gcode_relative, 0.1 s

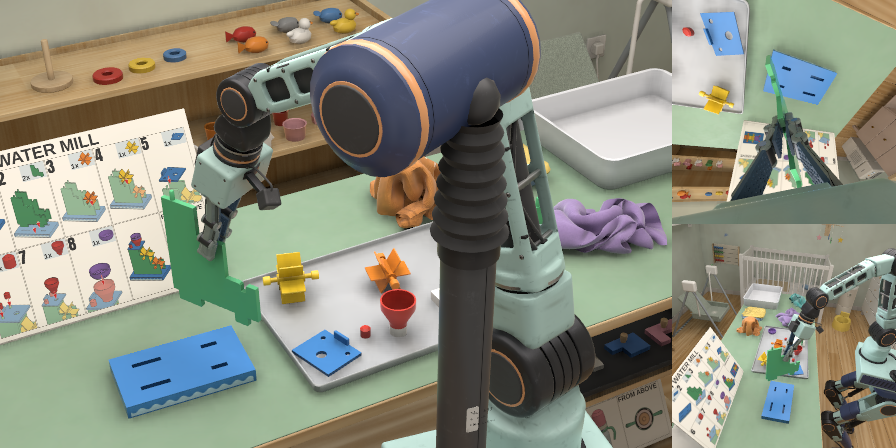R 459 299 226, 28 22 -94, -63 77 -1, 7. Base. Camera -823 464 1070, 81 -22 -54, -29 -96 -3

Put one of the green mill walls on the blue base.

G91 G1 X-3.0 Y5.5 Z-2.0 A0.0 B0.0 C3.9 S0.4
